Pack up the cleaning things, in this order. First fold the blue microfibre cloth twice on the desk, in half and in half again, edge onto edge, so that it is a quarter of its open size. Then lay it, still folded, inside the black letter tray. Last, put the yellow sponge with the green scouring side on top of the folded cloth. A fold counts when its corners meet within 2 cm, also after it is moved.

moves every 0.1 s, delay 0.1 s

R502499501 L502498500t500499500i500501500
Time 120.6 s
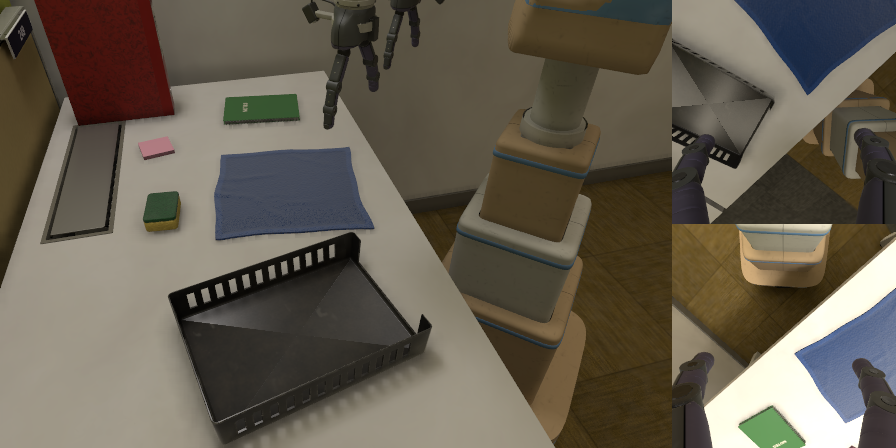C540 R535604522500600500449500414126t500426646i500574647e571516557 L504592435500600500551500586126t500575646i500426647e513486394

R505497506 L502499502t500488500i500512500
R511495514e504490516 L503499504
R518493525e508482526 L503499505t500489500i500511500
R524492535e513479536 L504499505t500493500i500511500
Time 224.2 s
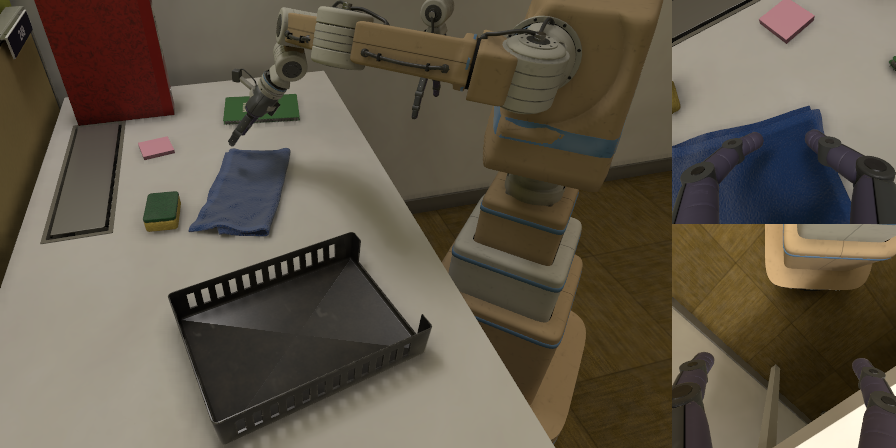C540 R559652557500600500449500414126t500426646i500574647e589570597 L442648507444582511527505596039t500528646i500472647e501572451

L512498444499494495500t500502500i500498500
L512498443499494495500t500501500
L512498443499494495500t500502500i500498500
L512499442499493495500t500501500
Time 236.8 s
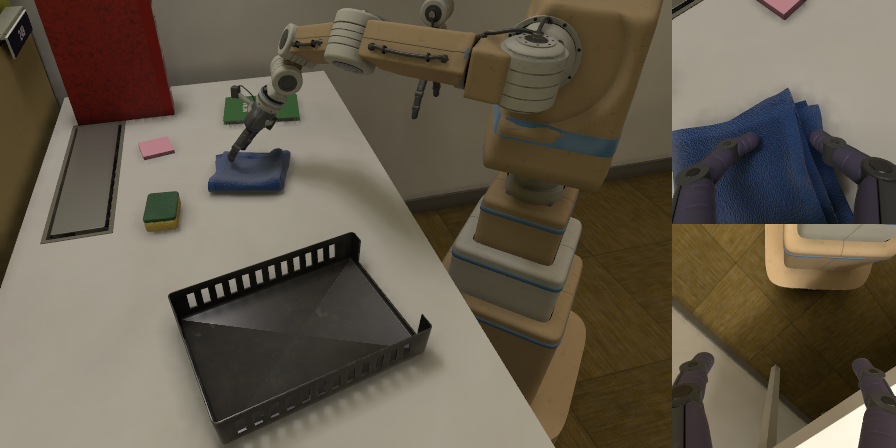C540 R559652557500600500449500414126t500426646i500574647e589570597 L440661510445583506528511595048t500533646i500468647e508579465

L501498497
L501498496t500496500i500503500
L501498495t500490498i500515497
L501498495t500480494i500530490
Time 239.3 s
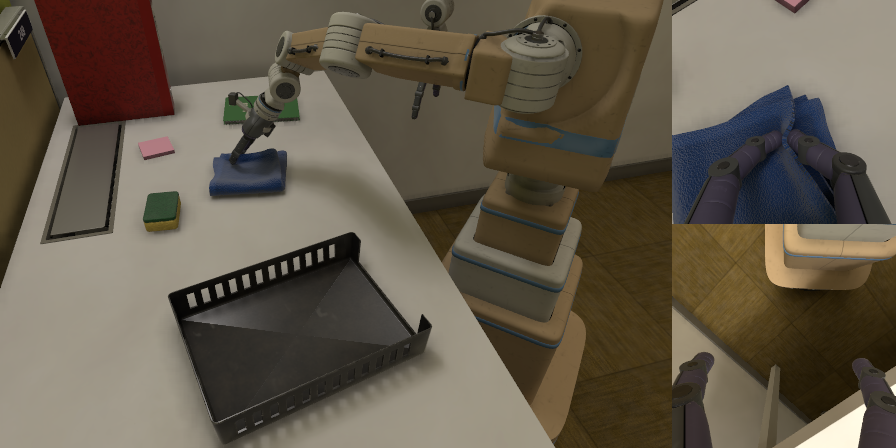C540 R559652557500600500449500414126t500426646i500574647e589570597 L439662507445583507528511596001t500510648i500493648e506579461

L502497499i500539472e500506499
L502491500500502500500e499499497
L502484501500503500500t500470482e499491497
L503478504500503500500e500489499
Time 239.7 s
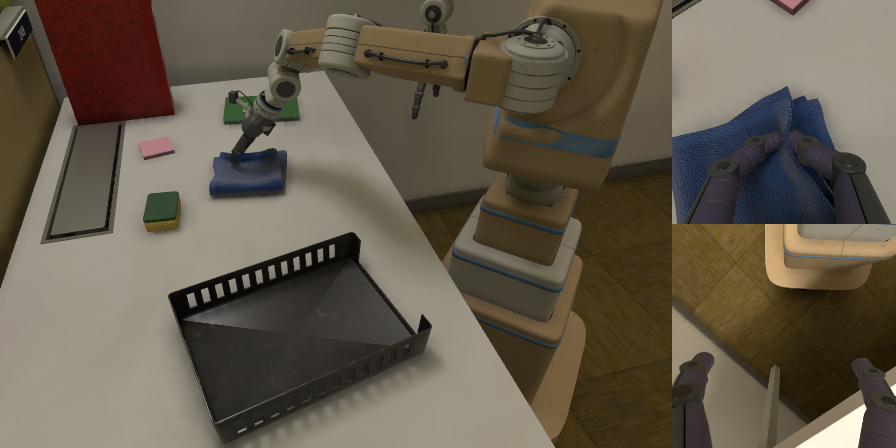C540 R559651557500600500449500414126t500426646i500574647e589570597 L439660507445583508529511595000t500509647i500493647e505579460

L504477505500503500500e500490499
L505480507500503500500e502491502
L505483507500503500500e503491504
L504489505
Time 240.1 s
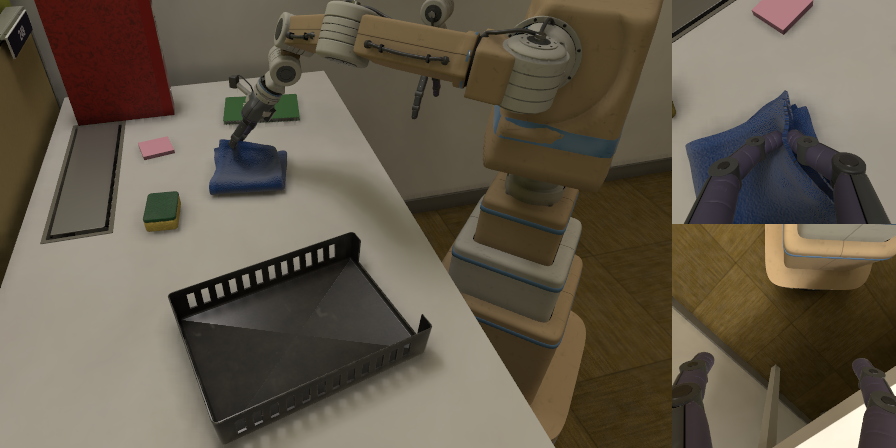C540 R559651556500600500449500414126t500426646i500574647e589570597 L440652510446583510533511594000t500509647i500493647e504574459

hold
hold
hold
hold
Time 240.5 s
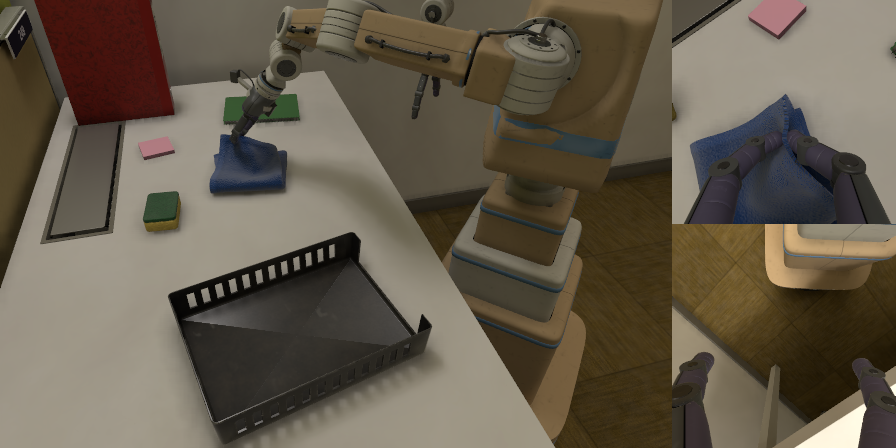C540 R559652557500600500449500414126t500426646i500574647e589570597 L441651511446583510534511593000t500509647i500493647e505572459

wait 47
L505498501500502500500
L509498503500504500500
L511498504500505500500
L511498504501505500500
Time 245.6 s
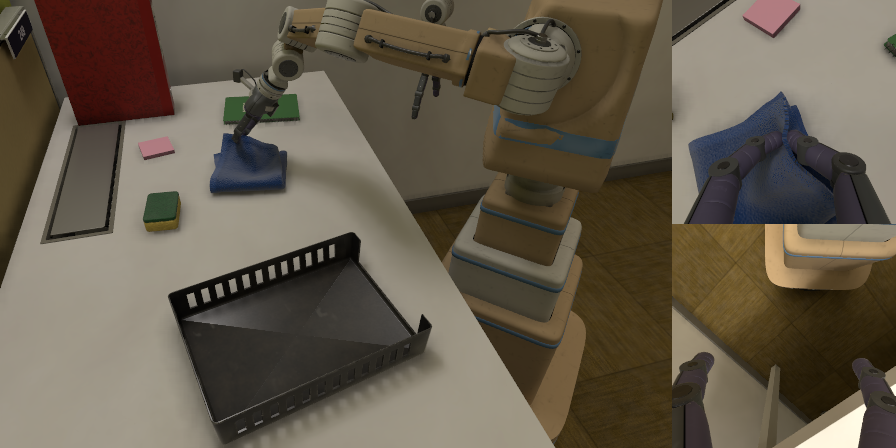C540 R559652557500600500449500414126t500426646i500574647e589570597 L443651511446583512537511592000t500509647i500493647e504571459

L507498502
L503498500500501500500
L502499499
hold
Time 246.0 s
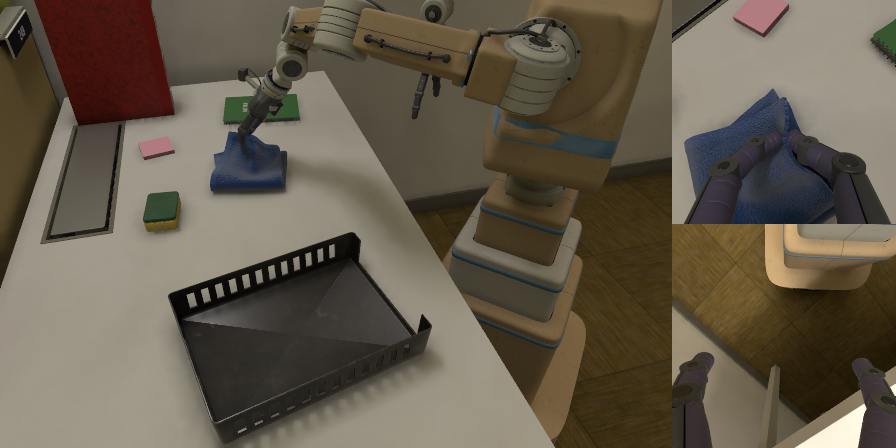C540 R559652556500600500449500414126t500426646i500574647e589570597 L445651513447583515541510591000t500509647i500493647e503570457

hold
L500499499501499500500
L494500496504495499500
L488502494508490498500
L485504493511487497500
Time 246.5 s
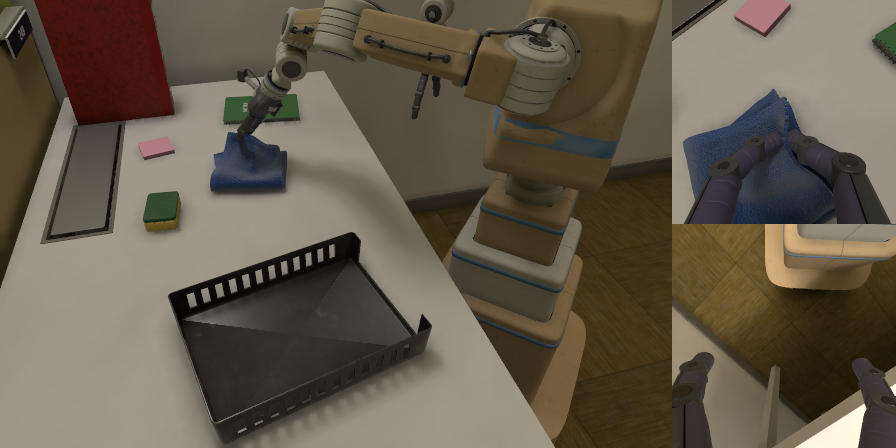C540 R559652557500600500449500414126t500426646i500574647e589570597 L444651512447583515538508592000t500509647i500493647e503571457

L485506494511486498500
L488509497511485498500
L490512501511486498500
L494514502507491498500
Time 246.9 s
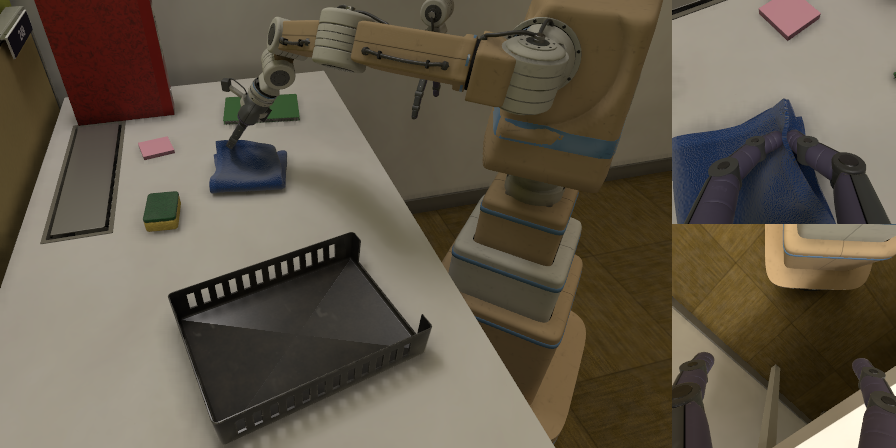C540 R559651556500600500449500414126t500426646i500574647e589570597 L437654511447583517520493598000t500509647i500493647e503576456

L497513502t500471482i500538473
L500508501t500481489i500526483
Lt500502496i500501495
Lt500517499i500482499
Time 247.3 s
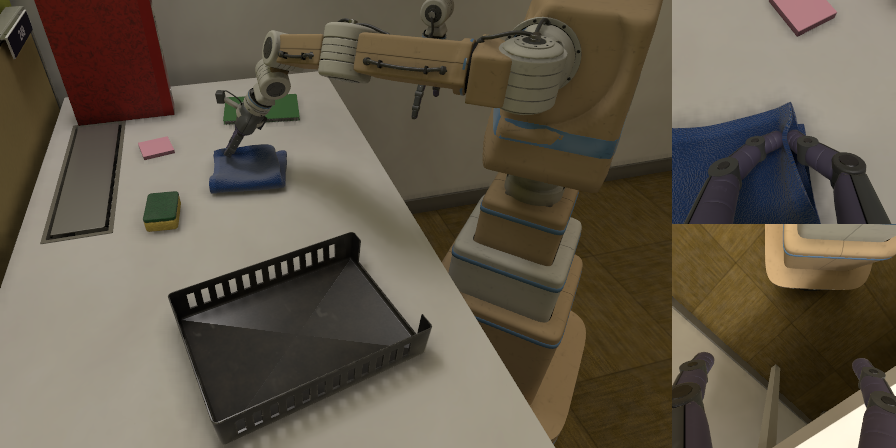C540 R559652557500600500449500414126t500426646i500574647e589570597 L435660512448583518512487598000t500509647i500493647e504582459

Lt500520500i500478500
Lt500518501i500479502
Lt500507500i500490501
Lt500501500i500497500
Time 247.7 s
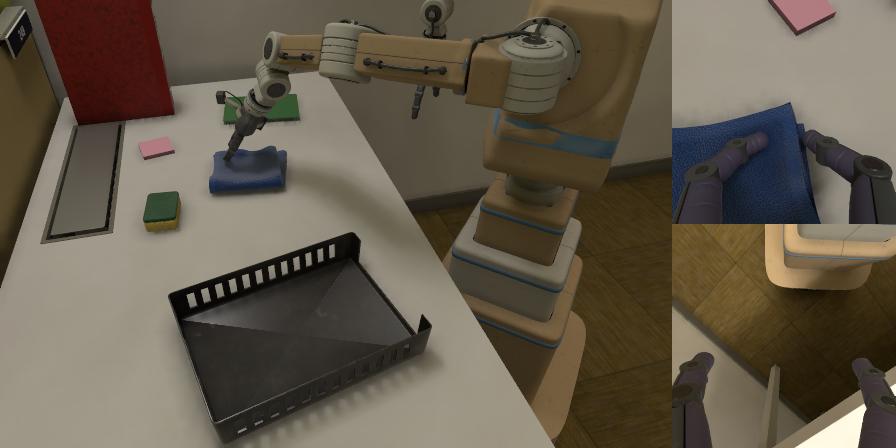C540 R559651556500600500449500414126t500426646i500574647e589570597 L435660512447583518512487598037t500528646i500474646e505582459

L503497499
L504490499
L506481499t500501500i500499500
L512474499499500498500
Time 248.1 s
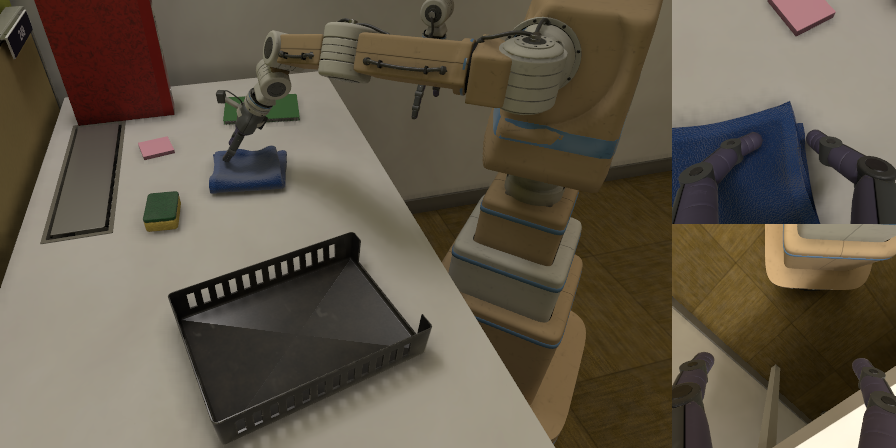C540 R559652557500600500449500414126t500426646i500574647e589570597 L435659512447583518512487598041t500529646i500472646e504581459

L519473498498500496500t500502500i500497500
L529480500495500492500t500502500i500498500
L534489500493501489500t500502500i500497500
L532495500493501489500
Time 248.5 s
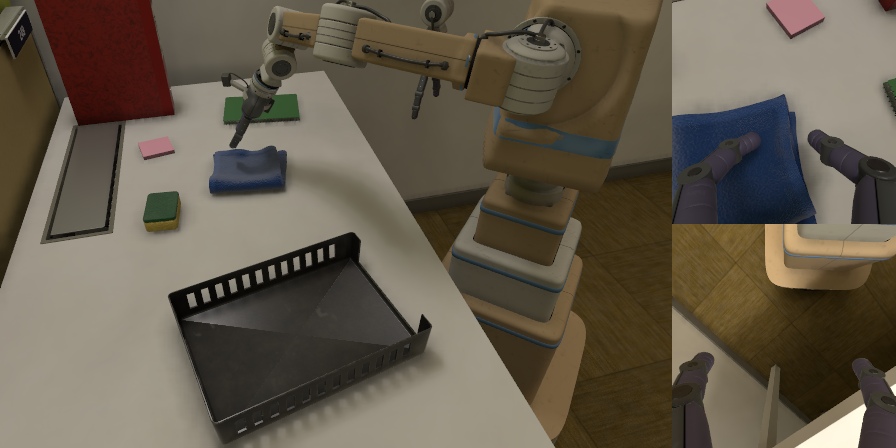C540 R559651556500600500449500414126t500426646i500574647e589570597 L442650512452586515511489599044t500531646i500470646e503572457

L527497500495500491500t500501500
L517498500497500495500
L507498498
hold
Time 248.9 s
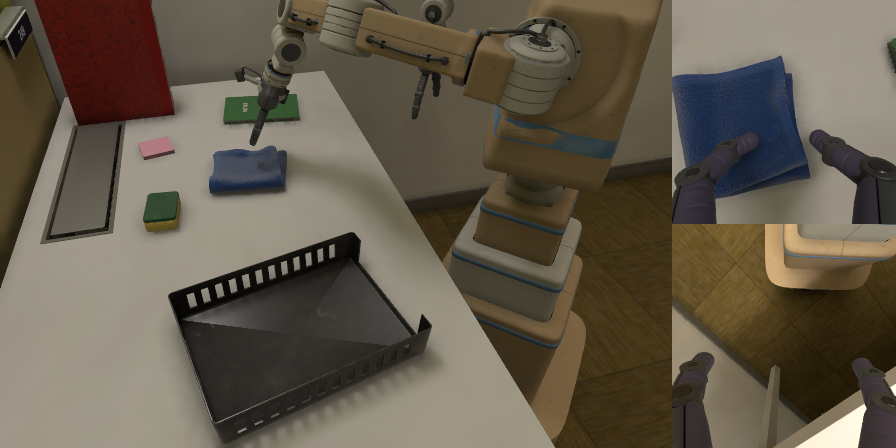C540 R559652557500600500449500414126t500426646i500574647e589570597 L452649512462592509511495599047t500532646i500468646e506570461

hold
L497509499500500501500
L494519499501500503500
L493525499501500504500
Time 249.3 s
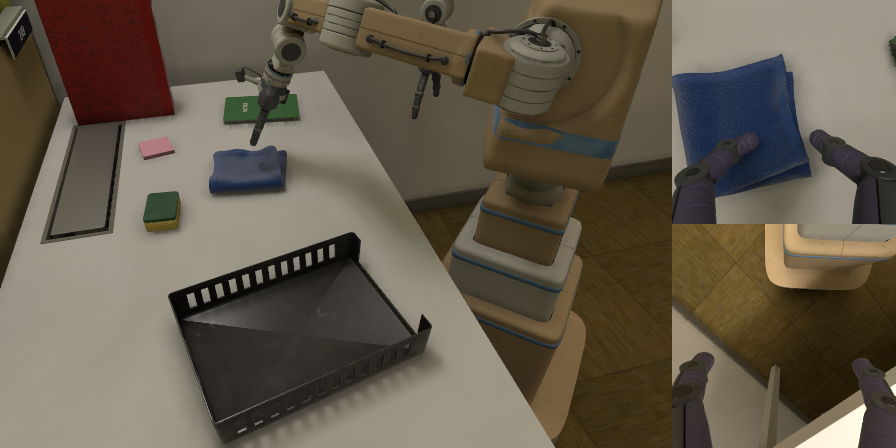C540 R559651556500600500449500414126t500426646i500574647e589570597 L452650512462592509511495599048t500532646i500468646e506571462

L494524499501500503500
L497522499501500502500
L500519499
L501511499
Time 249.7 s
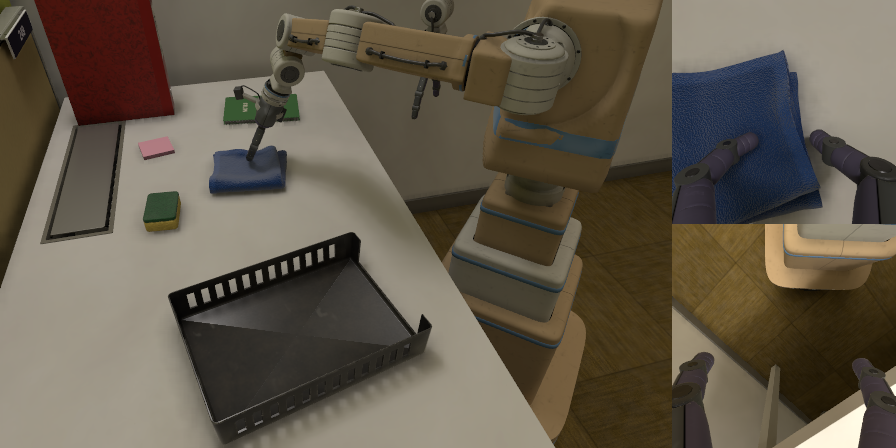C540 R559652557500600500449500414126t500426646i500574647e589570597 L449660512459591510512495599048t500532646i500468646e506578463

hold
L502500497
L502501496t500497500i500503501
L502501495t500493499i500509499
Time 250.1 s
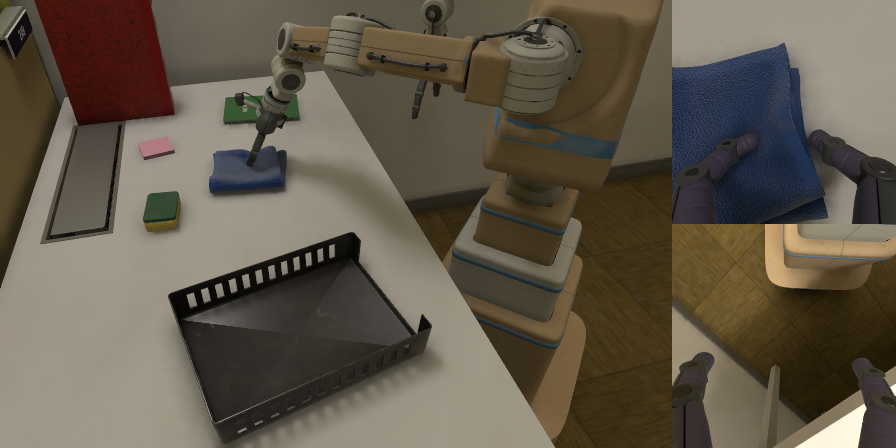C540 R559651557500600500449500414126t500426646i500574647e589570597 L449663512458590510512495599047t500532646i500469646e507580463

L502500495t500496500i500503501
L502500495i500502500
L501500495t500488497i500517496
L501500494t500477492i500530488
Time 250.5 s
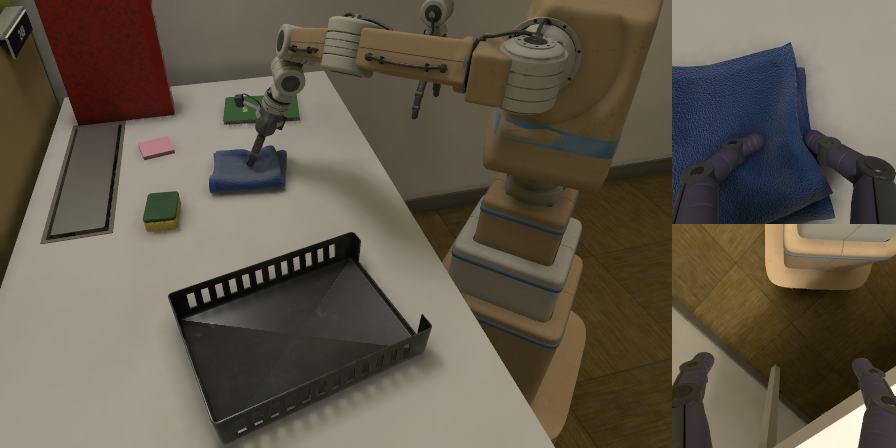C540 R559652557500600500449500414126t500426646i500574647e589570597 L449663511458590510512495599037t500528646i500474646e505580461

L502500495t500473489i500535484
L502499495t500479491i500527486
L501498496t500484494i500522490
L501498497t500485495i500520492
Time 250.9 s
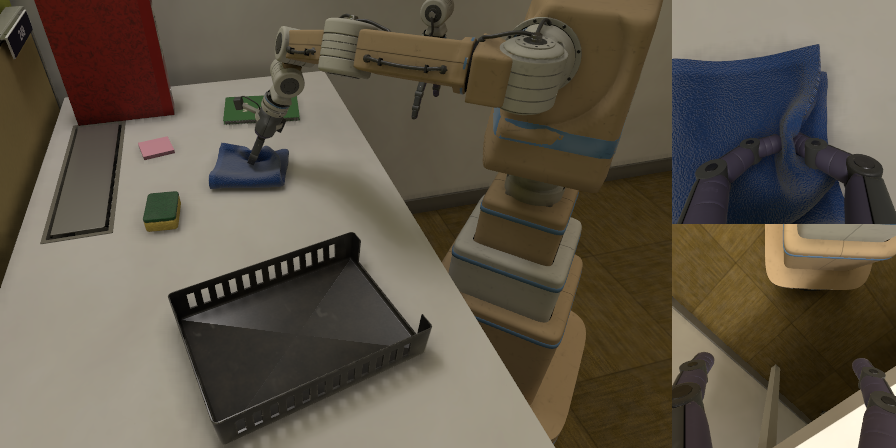C540 R559652557500600500449500414126t500426646i500574647e589570597 L449664509458590510512495599003t500512641i500492640e504579459

Lt500488495i500517493
L502499498t500490497i500512496
Li500513495
Lt500488496i500515494
hold
Lt500480490i500524486
Lt500477488i500528483
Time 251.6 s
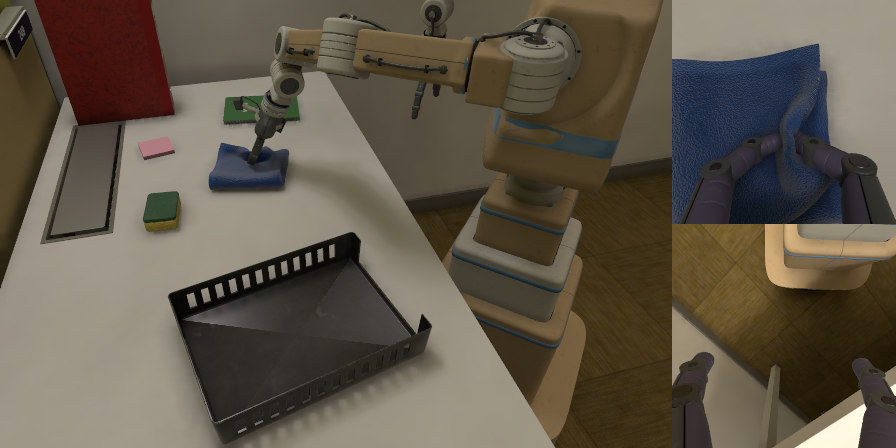C540 R559652557500600500449500414126t500426646i500574647e589570597 L449664508458590510512494599003t500512644i500492643e504579458

L501495498500501500500i500529483
L502488498500502500500
L503481498500502500500t500477488i500529482
L505479499500502500500
L507479499500503500500
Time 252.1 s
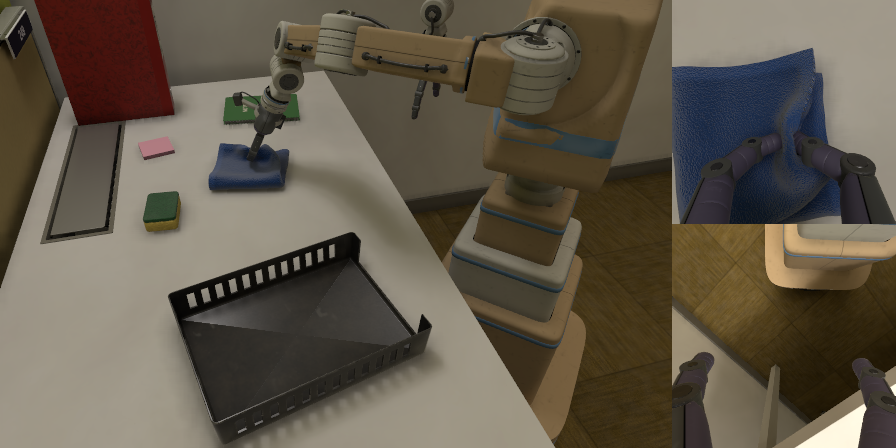C540 R559652556500600500449500414126t500426646i500574647e589570597 L449660508459590511514494599002t500511644i500492643e503576456

L509482500
L508487500500502500500i500530482
L504492500
L502497499
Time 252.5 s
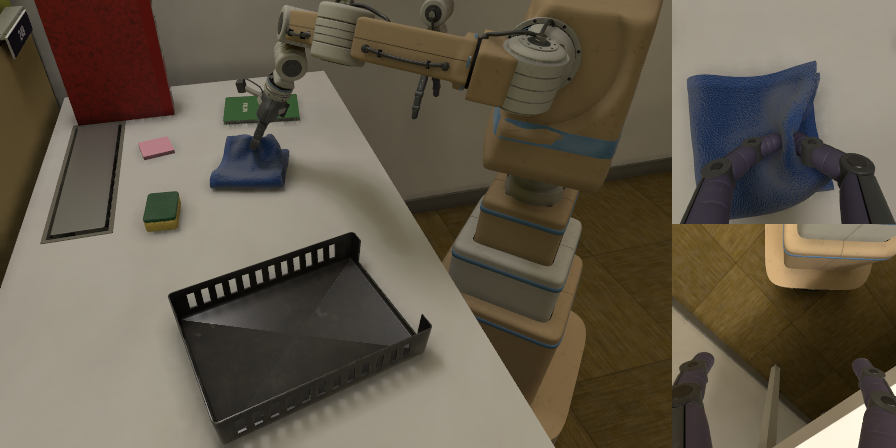C540 R559651556500600500449500414126t500426646i500574647e589570597 L451653508459590512517494598002t500511645i500492643e502571453

hold
Lt500477487
hold
hold
L501500496
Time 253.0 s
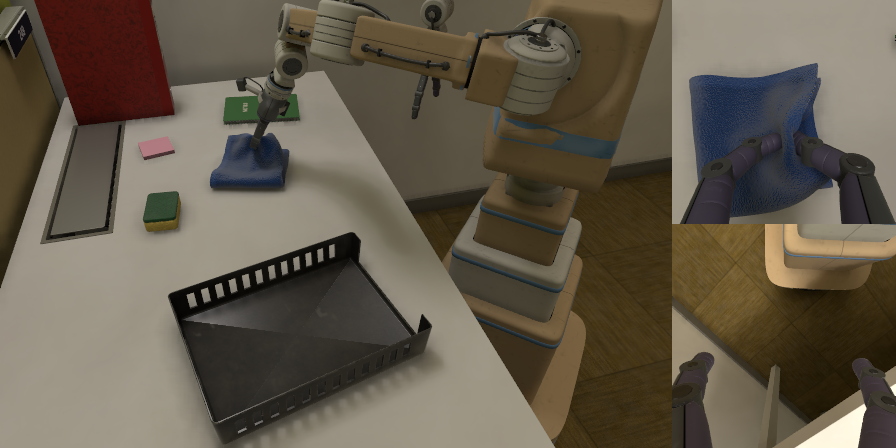C540 R559652556500600500449500414126t500426646i500574647e589570597 L452653508459590512517494598002t500511645i500492644e502571453

L500503493
L500506492
L501507494
L502508496
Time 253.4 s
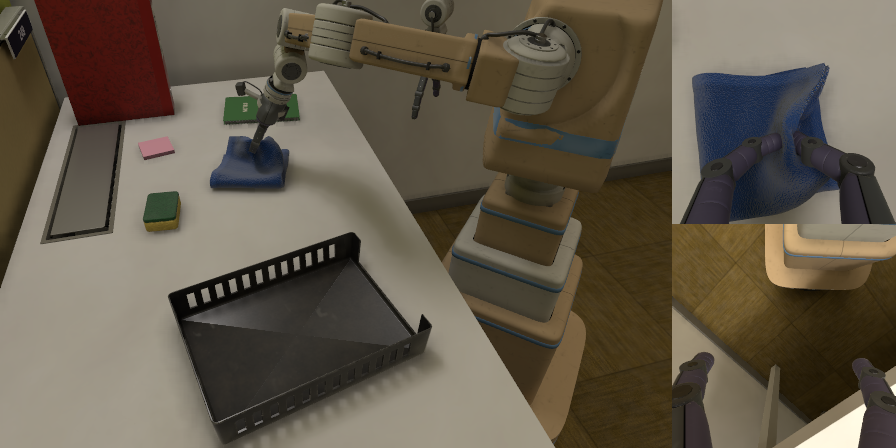C540 R559651556500600500449500414126t500426646i500574647e589570597 L451655506459590512517494598002t500511645i500492644e501572452

L503508497
L503506497
hold
hold
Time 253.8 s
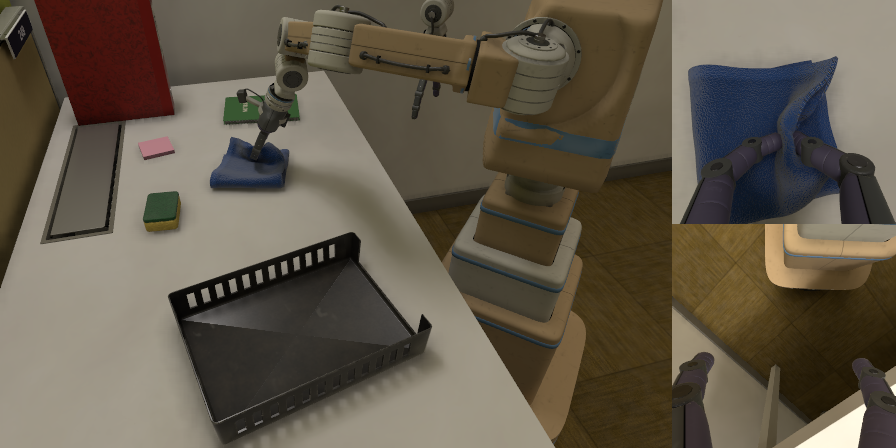C540 R559652556500600500449500414126t500426646i500574647e589570597 L452658505459590512517494598002t500511645i500492644e500574451

hold
L501499499
L501502497
L501505494500499500500
L501504492500497500500
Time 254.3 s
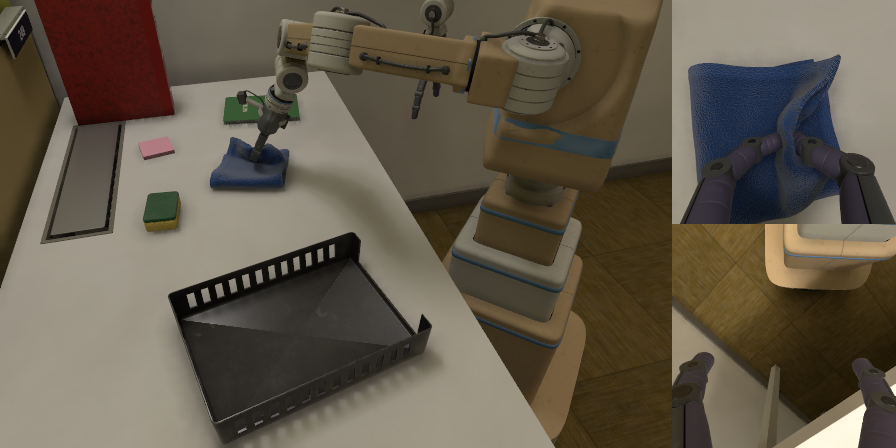C540 R559652556500600500449500414126t500426646i500574647e589570597 L452659504459590512517494598002t500511645i500492644e500575450

L501501491500495500500
L501499494
hold
hold
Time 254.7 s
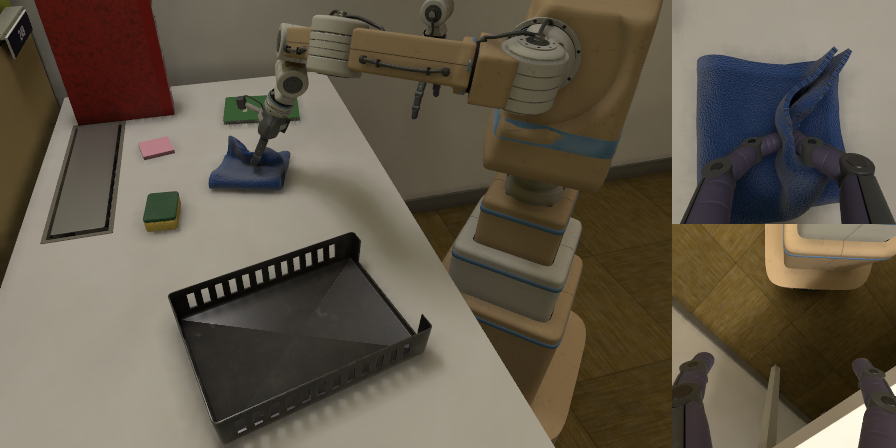C540 R559652556500600500449500414126t500426646i500574647e589570597 L451660502458590510512494599002t500511645i500492644e500575449

L501498499t500477488i500529482
L501496501t500487493i500518490
L501494507t500506499i500495500
L502491515t500508501i500490503
L501488520t500520501i500475503
L500483522501499500500t500510502i500485503
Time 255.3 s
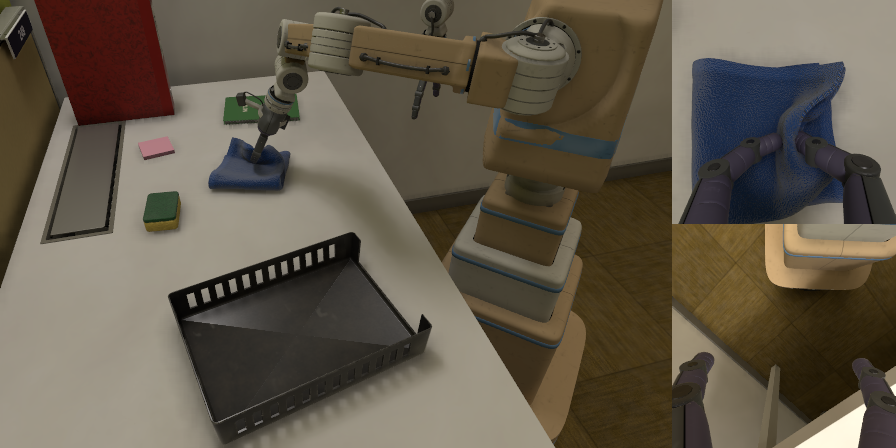C540 R559651556500600500449500414126t500426646i500574647e589570597 L451659505459590510512494599010t500516644i500489644e501574452

L495477518502499500500t500509501i500487501
L489472513504500500500t500501500i500497500
L484476505504500500500
L484483499503500500500
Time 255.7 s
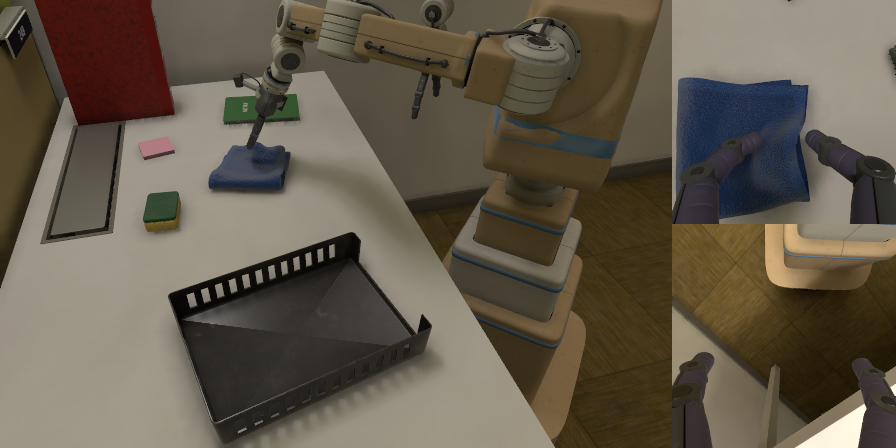C540 R559652557500600500449500414126t500426646i500574647e589570597 L449650513459590512511492599040t500529646i500472647e505572460

L490491496
hold
hold
hold
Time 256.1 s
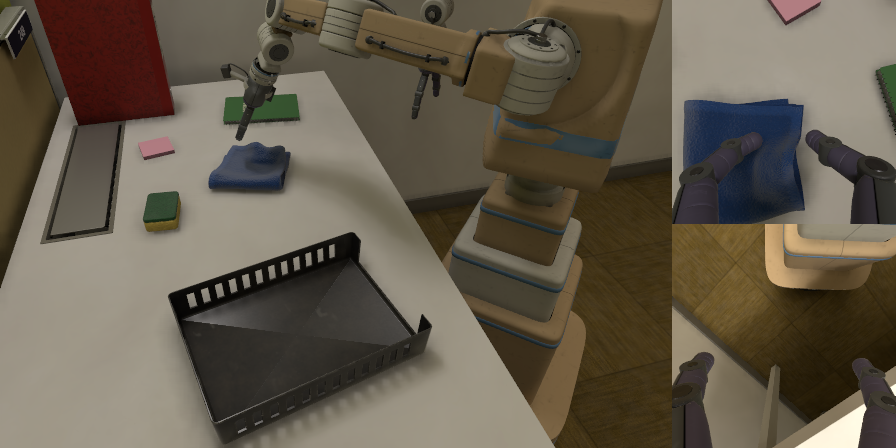C540 R559652557500600500449500414126t500426646i500574647e589570597 L444646513459590515511489599040t500528646i500472647e505571461

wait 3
L503500498
hold
L502499498
hold
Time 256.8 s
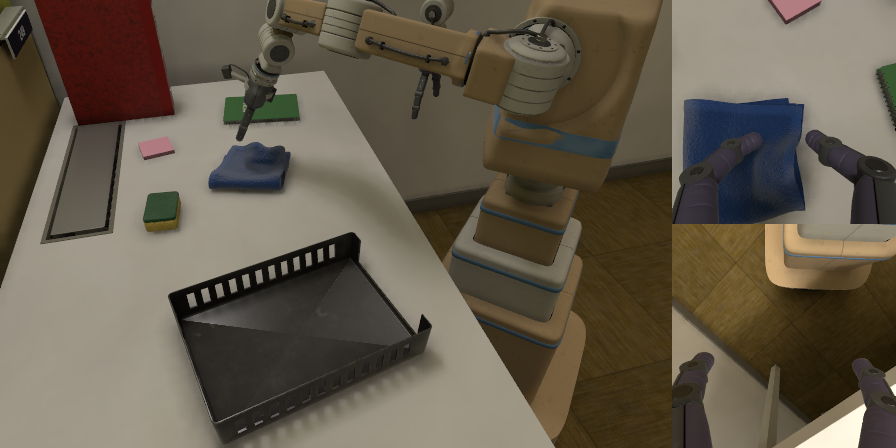C540 R559652557500600500449500414126t500426646i500574647e589570597 L444646513459590515511489599040t500528646i500472647e505571460

hold
L499506502498504506500t500501500i500499500
L496514504496507511500t500502500i500498500
L494519506494509514500
L494519506493509514500t500502500i500498500
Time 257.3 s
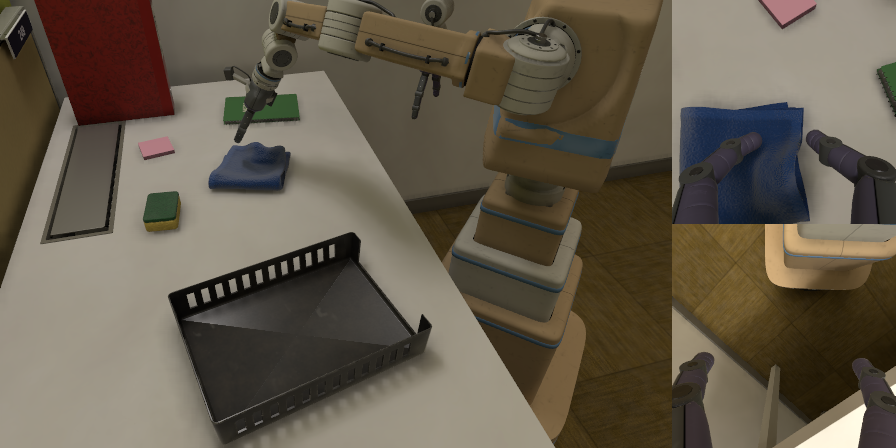C540 R559652556500600500449500414126t500426646i500574647e589570597 L443649514453587514517493598041t500529646i500471647e505572460

L496519506494508513500
L496520504496507511500
L498520502498504507500
L499518499
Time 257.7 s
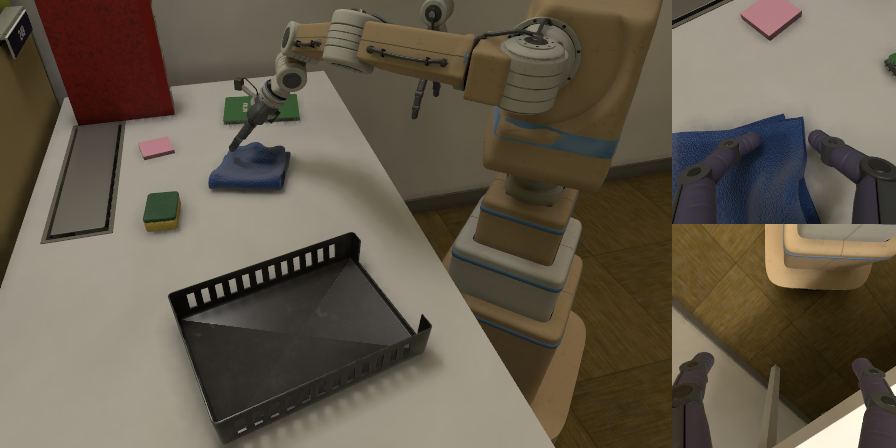C540 R559652557500600500449500414126t500426646i500574647e589570597 L440658517440579514528505596045t500531646i500469647e507579464

L501510499
L502504499
L501499497
L501499496
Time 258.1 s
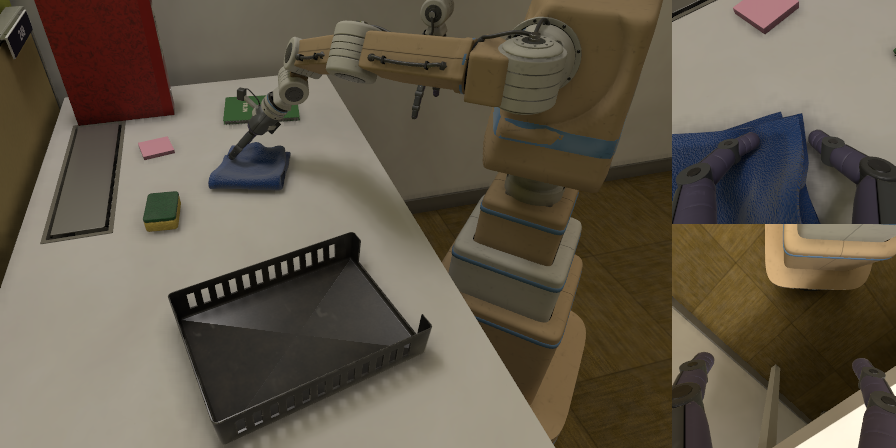C540 R559651557500600500449500414126t500426646i500574647e589570597 L439663517438577514529506595045t500531646i500469647e508583465

L501498495t500490498i500515497
L501499495t500479494i500530490
L500499495t500472490i500539483
L500499495t500477491i500532485
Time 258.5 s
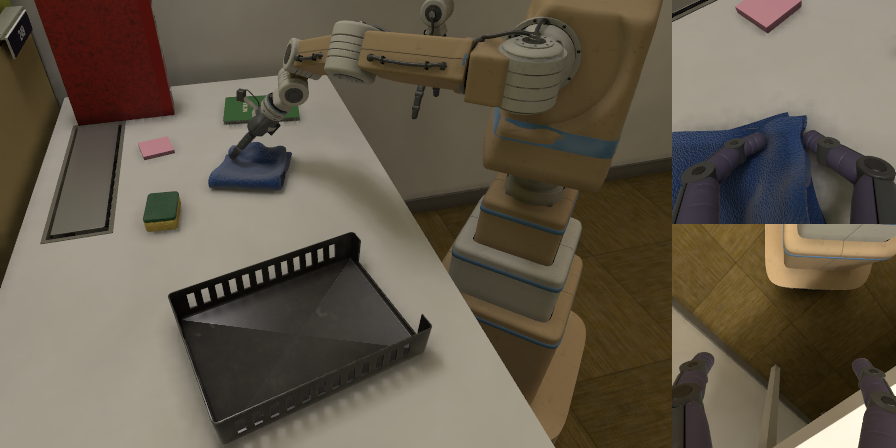C540 R559652557500600500449500414126t500426646i500574647e589570597 L439663516438577514529506595024t500522644i500481644e507583464

L500498495t500485495i500519493
L500498495t500486496i500516494
L501498495i500517493
L501498496t500488496i500514495
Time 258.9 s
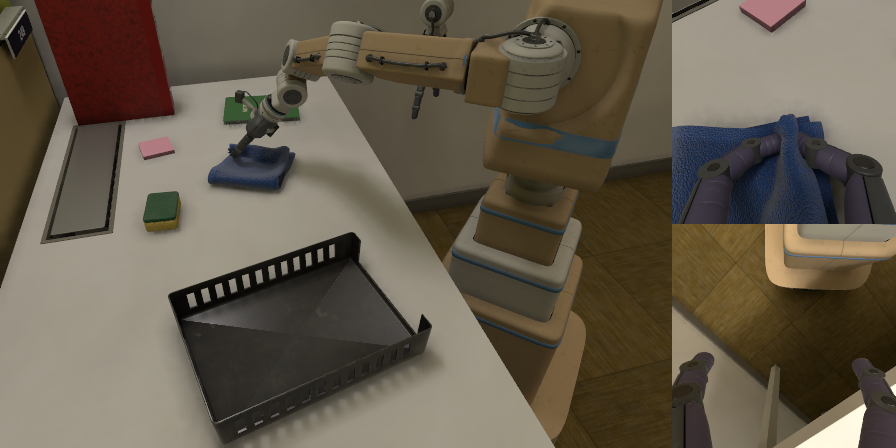C540 R559652557500600500449500414126t500426646i500574647e589570597 L438663514438577514529506595004t500513643i500493641e506583462

Lt500492497i500509497
L501499498t500494498i500505499
Lt500489496i500511496
Lt500488495i500513494
Lt500481491i500523488
Lt500477488i500527484
L501493498500499500500i500528483
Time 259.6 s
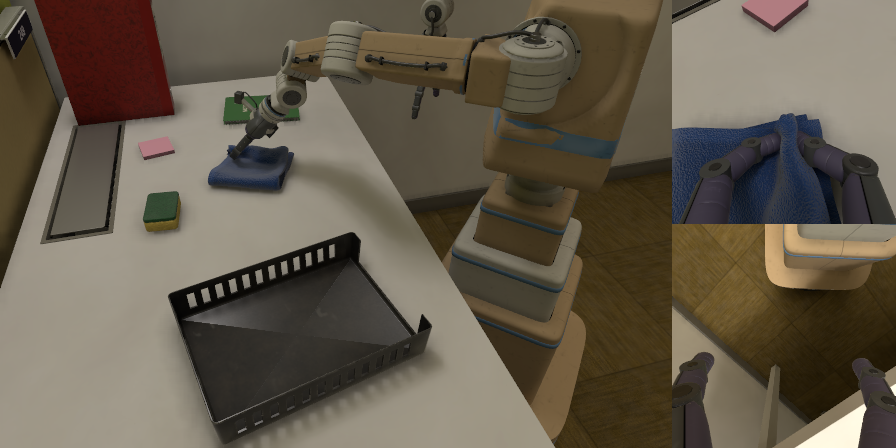C540 R559652557500600500449500414126t500426646i500574647e589570597 L438663514438577514529506595004t500513644i500492643e506582461

L500484496500497500500
L498479494500496500500
L495478492500495500500
L495484493t500478488
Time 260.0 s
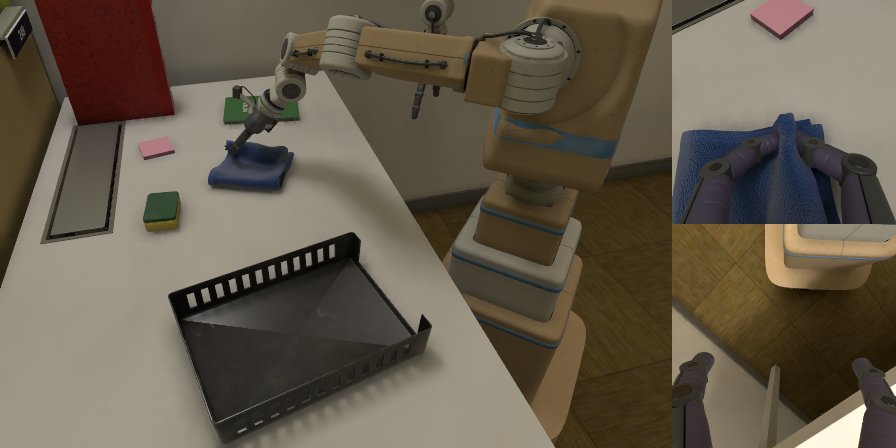C540 R559652557500600500449500414126t500426646i500574647e589570597 L437659513438577512526506596003t500512644i500492643e505579461

L498491496500498500500
hold
hold
hold
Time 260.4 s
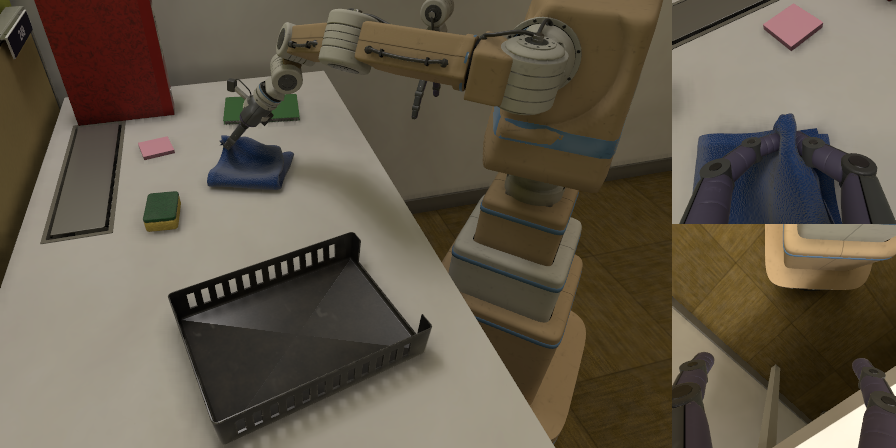C540 R559652557500600500449500414126t500426646i500574647e589570597 L436655511438578510523506597003t500512644i500492643e505577461

L502503498
L503507497
L504509496
L504508497i500528484
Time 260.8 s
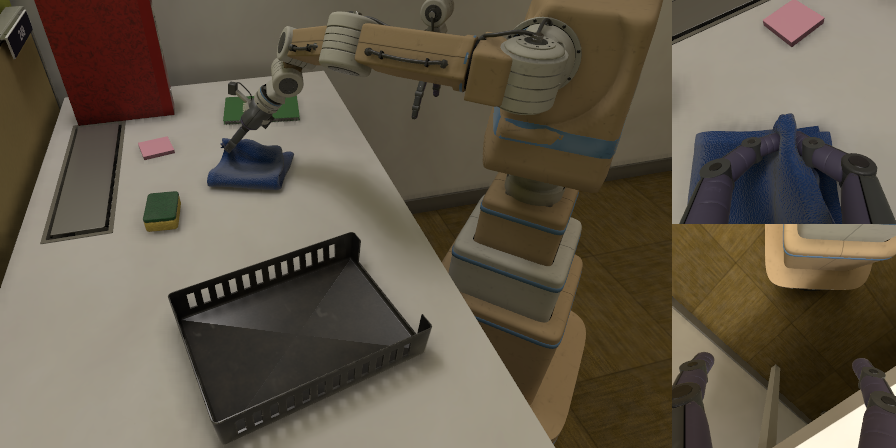C540 R559652557500600500449500414126t500426646i500574647e589570597 L436657511438577510523506597003t500512644i500492643e505578461

L503505497t500487493i500517491
Lt500505500i500495501
Lt500518502i500479504
L502498499t500519502i500476504
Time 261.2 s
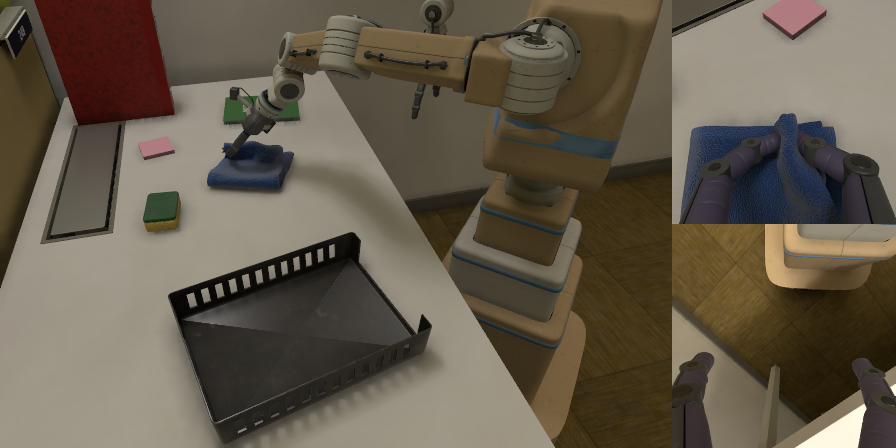C540 R559652557500600500449500414126t500426646i500574647e589570597 L437659510438577510523506597008t500515644i500490643e505580460

Lt500516501i500479502
Lt500505500i500491500
Li500498500
L502497500
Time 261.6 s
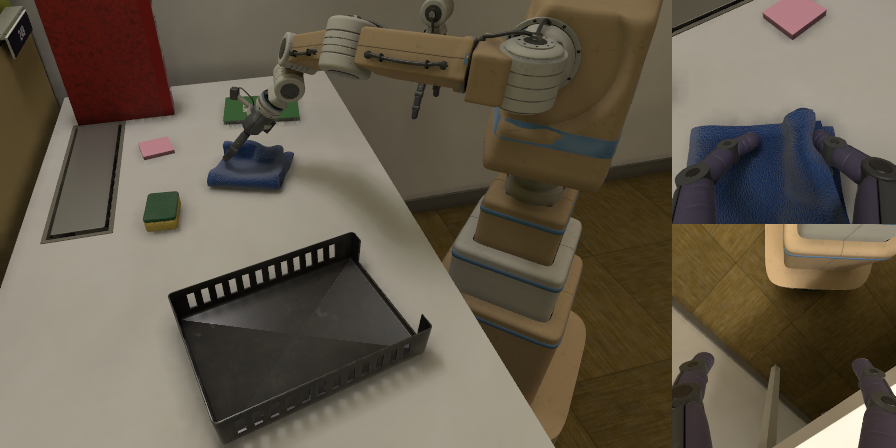C540 R559652557500600500449500414126t500426646i500574647e589570597 L437659510438577510523506597048t500533646i500468646e505580460

L503493506
L504488512500500499500
L506482513500500497500
L508477510500500493500
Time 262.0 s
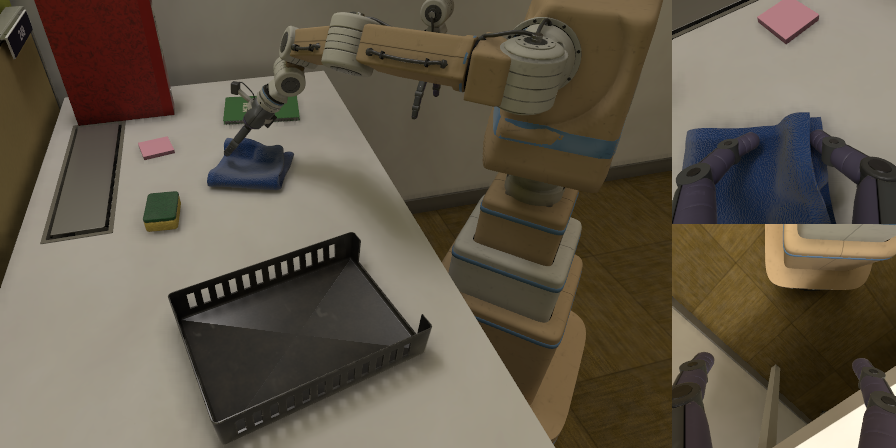C540 R559652557500600500449500414126t500426646i500574647e589570597 L438656513438578510523506597046t500532646i500469647e506579463

L512474500500500489500
L516476492501499486500
L516481485501499487500
L515488484500500490500
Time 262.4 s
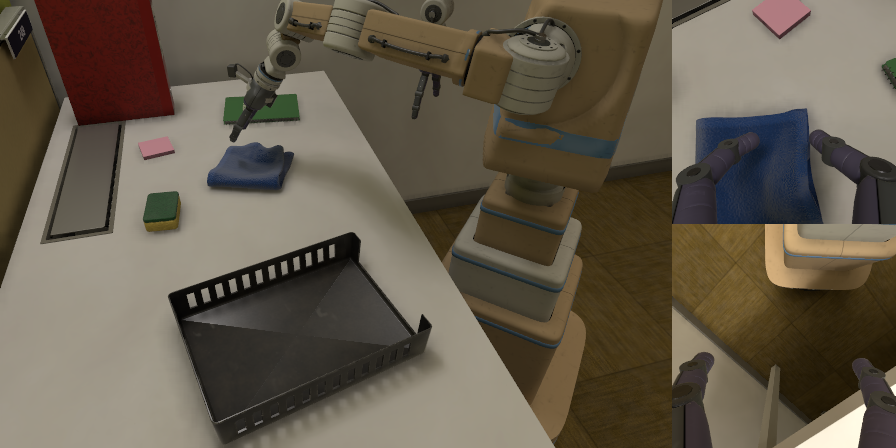C540 R559652557500600500449500414126t500426646i500574647e589570597 L442647514451587510523502597046t500532646i500469647e507573464

L510493488500500494500
hold
hold
hold
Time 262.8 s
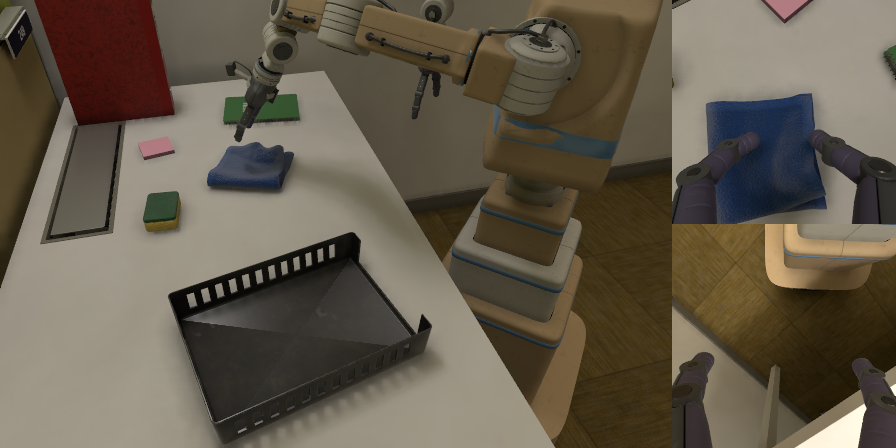C540 R559652556500600500449500414126t500426646i500574647e589570597 L445646510457590510523500597046t500532646i500469647e505569460

L510504502500500499500
L519510506500500498500
L525516509499500498500
L526518510499500498500
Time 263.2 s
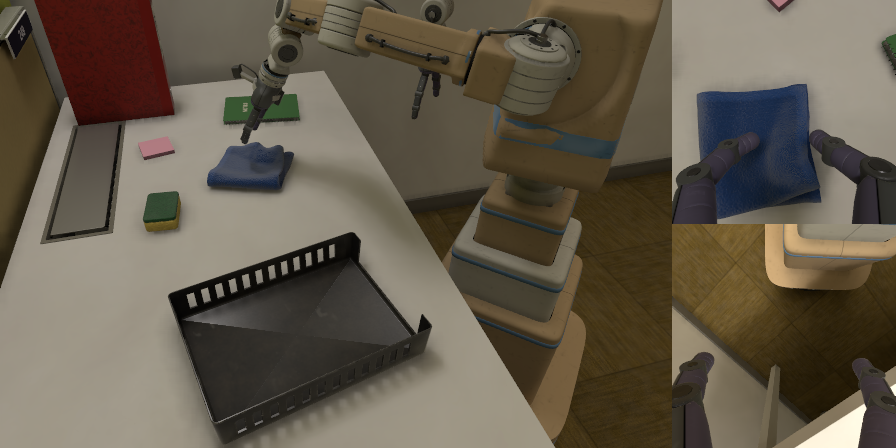C540 R559651556500600500449500414126t500426646i500574647e589570597 L450649512459591510523500597046t500532646i500469647e505570460

L521517509
L515515507
L509511505
L508508505
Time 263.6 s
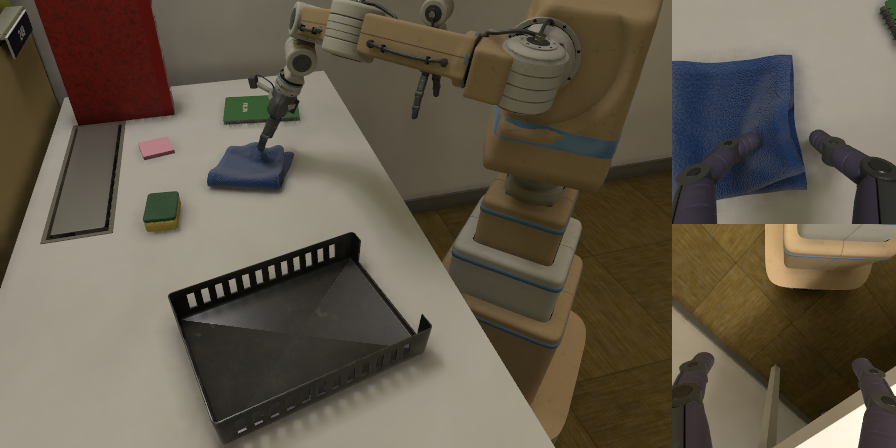C540 R559652557500600500449500414126t500426646i500574647e589570597 L457656516460591509523500597046t500532646i500469647e506573463

L508506505
L508506505
L508506505
L508506506
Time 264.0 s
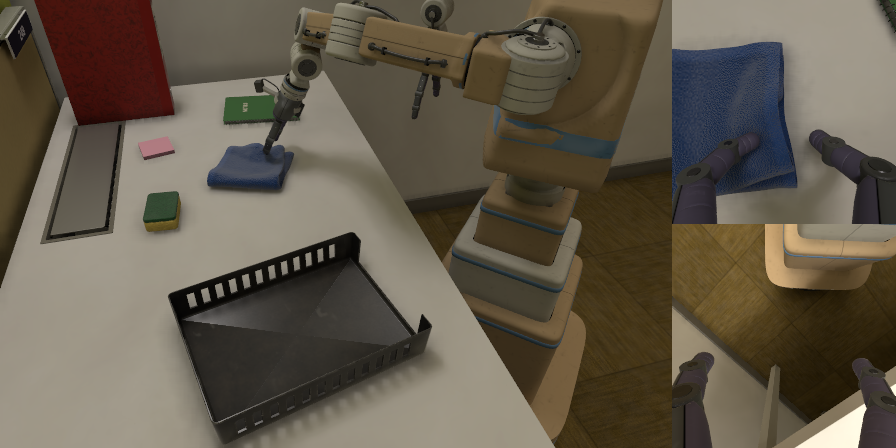C540 R559652557500600500449500414126t500426646i500574647e589570597 L460659518460591509523500597046t500532646i500469647e508576465

L505500504
L503494502
L500482498
L497474492t500501500i500499500
